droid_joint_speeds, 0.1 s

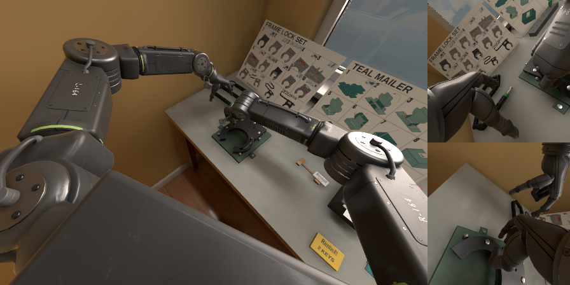R joints 73 1 -93 72 52 -56 38, 537 140 845, -2 -8 -100, 74 67 -7, 11, tips 14 23 90, 15 55 91, 6 37 62, -8 34 55, -18 33 50. L joints 91 44 -110 75 107 -35 -17, 633 221 892, 0 0 -100, -76 65 0, 81, tips 13 11 103, 20 -89 104, 6 -90 105, -9 -33 55, -18 -33 50. Torso joints 712. Base. Camera 119 30 1368, 49 22 -84, 40 -91 0

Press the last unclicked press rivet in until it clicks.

[0.05, -0.01, 0.04, 0.03, 0.03, -0.07, 0.00, 0.86, 0.000, 0.000, 0.000, 0.000, 0.000, 0.000, 0.000, 0.000, 0.000, 0.000, 0.000, 0.000, 0.000, 0.000, 0.000, 0.00, 0.00, 0.00, 0.00, 0.00, 0.00, 0.00, 0.00, 0.000, 0.000, 0.000, 0.000, 0.000, 0.000, 0.000, 0.000, 0.000, 0.000, 0.000, 0.000, 0.000, 0.000, 0.000, 0.000, 0.000, 0.000, 0.00]
